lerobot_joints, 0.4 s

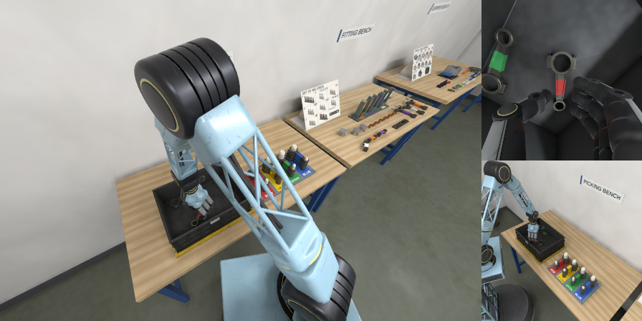R joints -46 35 -7 123 9 24 153, 468 333 855, -1 -2 -100, -52 -85 3, 37, tips 0 -31 176, 30 29 178, 0 29 178, -30 29 178. Torso joints 519. Base. Camera 19 192 1670, 67 -10 -73, -15 -99 0
{"j1.pos": -45.8, "j2.pos": 35.1, "j3.pos": -7.5, "j4.pos": 123.2, "j5.pos": 9.2, "j6.pos": 23.6, "j7.pos": 152.8, "grip.pos": 24, "thumb_x.pos": 0.0, "thumb_y.pos": -30.5, "thumb_z.pos": 175.5, "index_x.pos": 30.3, "index_y.pos": 29.3, "index_z.pos": 177.8, "middle_x.pos": 0.0, "middle_y.pos": 29.5, "middle_z.pos": 177.7, "ring_x.pos": -30.3, "ring_y.pos": 28.6, "ring_z.pos": 178.0, "t1.pos": 518.8, "forward.pos": 0.0, "left.pos": 0.0, "turn_left.pos": 0.0}

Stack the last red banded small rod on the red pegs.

{"j1.pos": -45.5, "j2.pos": 39.8, "j3.pos": -6.6, "j4.pos": 122.8, "j5.pos": 11.0, "j6.pos": 19.5, "j7.pos": 152.6, "grip.pos": 21, "thumb_x.pos": 0.0, "thumb_y.pos": -29.5, "thumb_z.pos": 175.6, "index_x.pos": 30.3, "index_y.pos": 28.1, "index_z.pos": 178.2, "middle_x.pos": 0.0, "middle_y.pos": 28.0, "middle_z.pos": 178.2, "ring_x.pos": -30.3, "ring_y.pos": 28.0, "ring_z.pos": 178.0, "t1.pos": 519.1, "forward.pos": 0.1, "left.pos": 0.0, "turn_left.pos": 0.0}
